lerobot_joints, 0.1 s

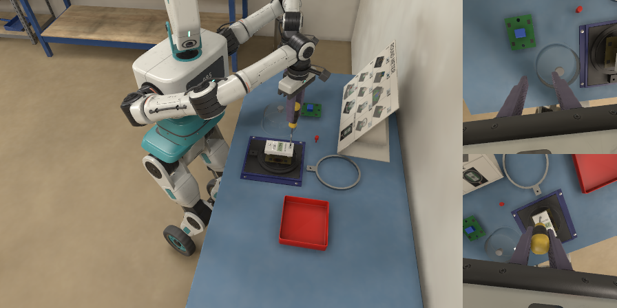R joints 116 -4 -88 59 -68 103 -106, 464 59 238, 0 0 -100, -14 -99 0, 29. L joints 127 67 -99 127 -64 101 -94, 320 271 179, 0 0 -100, 41 -91 0, 50. Torso joints 325. Base. Camera 852 -764 1057, -42 52 -75, 81 59 -5
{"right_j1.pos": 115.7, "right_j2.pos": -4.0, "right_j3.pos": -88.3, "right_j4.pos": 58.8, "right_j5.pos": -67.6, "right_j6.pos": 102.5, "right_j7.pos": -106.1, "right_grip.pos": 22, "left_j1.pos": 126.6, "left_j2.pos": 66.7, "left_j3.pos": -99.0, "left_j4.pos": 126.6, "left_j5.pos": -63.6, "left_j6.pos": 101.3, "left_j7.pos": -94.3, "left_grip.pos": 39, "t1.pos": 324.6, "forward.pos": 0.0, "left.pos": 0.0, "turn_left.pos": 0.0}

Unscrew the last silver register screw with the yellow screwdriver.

{"right_j1.pos": 117.0, "right_j2.pos": -4.3, "right_j3.pos": -90.5, "right_j4.pos": 58.3, "right_j5.pos": -65.6, "right_j6.pos": 101.6, "right_j7.pos": -78.9, "right_grip.pos": 0, "left_j1.pos": 126.6, "left_j2.pos": 66.8, "left_j3.pos": -99.0, "left_j4.pos": 126.6, "left_j5.pos": -63.6, "left_j6.pos": 101.3, "left_j7.pos": -94.3, "left_grip.pos": 39, "t1.pos": 324.6, "forward.pos": 0.0, "left.pos": 0.0, "turn_left.pos": 0.0}
